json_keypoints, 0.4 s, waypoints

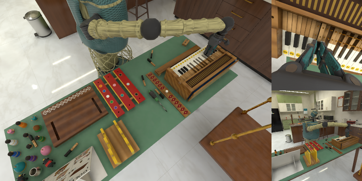R 870 219 143, 0 0 -100, -28 -96 0, 12. Base. Camera 904 -714 890, -31 38 -87, 79 62 -1
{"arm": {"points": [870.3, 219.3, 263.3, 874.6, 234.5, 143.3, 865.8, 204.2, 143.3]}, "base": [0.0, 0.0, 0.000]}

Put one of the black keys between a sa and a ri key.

{"arm": {"points": [870.9, 219.2, 257.7, 874.1, 231.9, 137.7, 866.9, 206.8, 137.7]}, "base": [-0.2, 0.0, 0.000]}
